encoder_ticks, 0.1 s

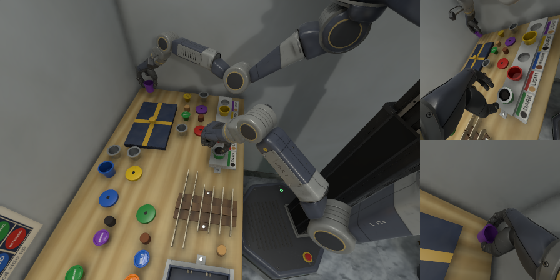R joints 25 54 16 43 -5 -58 -13, 643 -518 70, 2 -1 -100, 91 -42 2, 35, tips 16 21 125, 24 72 125, 6 72 125, -10 42 58, -21 41 52. L joints -27 20 -18 99 10 -81 -4, 391 -118 92, 1 -1 -100, -61 79 -2, 39, tips 15 -20 124, 24 -74 125, 7 -74 126, -10 -41 66, -22 -40 59. Torso joints 564. Base. Camera 484 261 595, -11 -63 -77, -99 13 4
2332,2657,2235,2537,1990,1390,1899,35,16,21,125,24,72,125,6,72,125,-10,42,58,-21,41,52,1738,2281,1838,3179,2157,1130,2006,39,15,-20,124,24,-74,125,7,-74,126,-10,-41,66,-22,-40,59,564,0,0,2048

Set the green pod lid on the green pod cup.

2322,2619,2237,2682,2000,1282,1890,20,16,29,123,23,67,124,6,68,124,-10,42,57,-21,41,52,1776,2306,1868,3165,2150,1115,2011,65,15,-7,124,24,-87,125,7,-87,125,-10,-41,66,-21,-39,60,564,0,0,2048
